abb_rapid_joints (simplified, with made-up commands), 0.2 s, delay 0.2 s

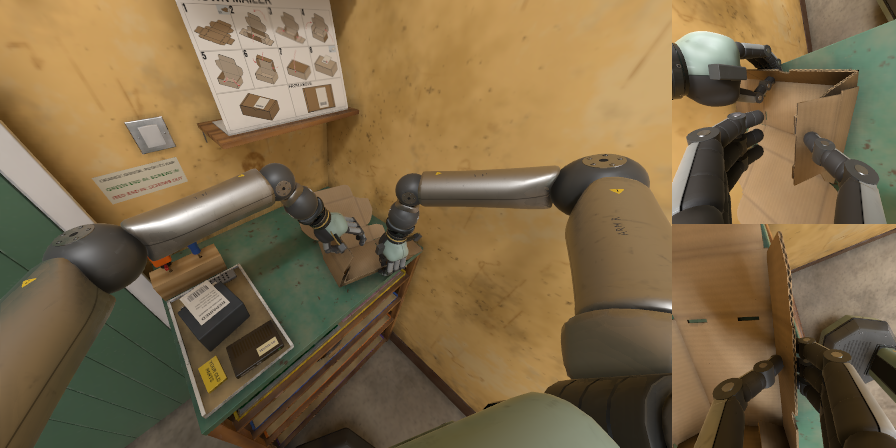R joints 102 51 -118 102 -66 0 -51, 537 -310 875, 8 2 -100, -98 -18 -8, 0, tips 0 -9 144, 23 7 146, 0 7 146, -23 6 146. L joints 86 5 -85 76 -59 1 74, 579 -192 978, 10 -56 -82, -6 82 -57, 46, tips 0 32 145, 23 -31 146, 0 -31 146, -23 -31 147. Torso joints 731. Base. Head -16 41. Camera 136 -25 1466, 72 -21 -66, -28 -96 0
T_ROB_R: MoveAbsJ [102.0,51.1,-118.5,101.6,-66.0,0.5,-50.7], v10, fine, tool0;
T_ROB_R: g_MoveTo 0.0;
T_ROB_R: Set_thumb [0.0,-8.6,143.9];
T_ROB_R: Set_index [23.0,6.7,146.0];
T_ROB_R: Set_middle [0.0,6.5,145.9];
T_ROB_R: Set_ring [-23.0,6.2,146.0];
T_ROB_L: MoveAbsJ [85.9,5.3,-85.5,76.1,-58.7,0.7,74.5], v10, fine, tool0;
T_ROB_L: g_MoveTo 45.6;
T_ROB_L: Set_thumb [0.0,32.0,144.9];
T_ROB_L: Set_index [23.0,-31.2,146.3];
T_ROB_L: Set_middle [0.0,-31.3,146.3];
T_ROB_L: Set_ring [-23.0,-31.0,146.7];
Set_torso [731.3];
Set_base [0.0,0.0,0.0];
Set_head [-16.0,40.9];

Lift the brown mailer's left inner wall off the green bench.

T_ROB_R: MoveAbsJ [101.7,50.9,-118.7,101.1,-65.8,0.4,-51.0], v10, fine, tool0;
T_ROB_R: g_MoveTo 0.1;
T_ROB_R: Set_thumb [0.0,9.6,134.2];
T_ROB_R: Set_index [23.0,-4.0,141.2];
T_ROB_R: Set_middle [0.0,-3.9,141.3];
T_ROB_R: Set_ring [-23.0,-3.5,141.9];
T_ROB_L: MoveAbsJ [86.9,14.0,-83.9,86.0,-60.6,1.3,76.5], v200, fine, tool0;
T_ROB_L: g_MoveTo 44.6;
T_ROB_L: Set_thumb [0.0,30.4,144.3];
T_ROB_L: Set_index [23.0,-31.2,146.2];
T_ROB_L: Set_middle [0.0,-31.3,146.2];
T_ROB_L: Set_ring [-23.0,-30.7,146.6];
Set_torso [732.3];
